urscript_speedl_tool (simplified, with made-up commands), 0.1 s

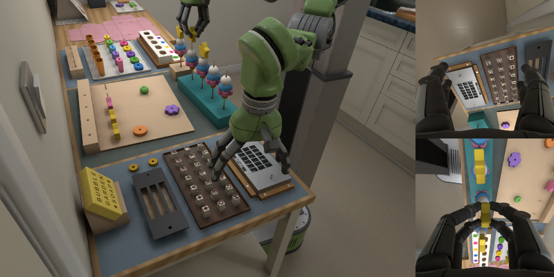R -45 353 1004, -8 100 -5, -87 -10 -49, 9, tips 18 -11 146, 18 14 146, -18 13 146, -18 -13 146. L 95 429 432, 0 100 0, -99 0 -16, 126, tips 18 74 147, 18 -74 147, -18 -74 147, -18 74 147. Base. Camera 576, 1 64 77, 100 -2 0

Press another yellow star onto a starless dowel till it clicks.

right: speedl(in_tool([0.005, -0.009, 0.031, 0.05, -0.03, 0.05]), a=5)
right: rq_move(255)
right: set_thumb([0.000, 0.000, 0.000])
right: set_index([0.000, 0.000, 0.000])
right: set_middle([0.000, 0.000, 0.000])
right: set_ring([0.000, 0.000, 0.000])
left: speedl(in_tool([0.000, 0.000, 0.000, 0.00, 0.00, 0.00]), a=5)
left: rq_move(0)
left: set_thumb([0.000, 0.000, 0.000])
left: set_index([0.000, 0.000, 0.000])
left: set_middle([0.000, 0.000, 0.000])
left: set_ring([0.000, 0.000, 0.000])
set_base([0.000, 0.000, 0.00])
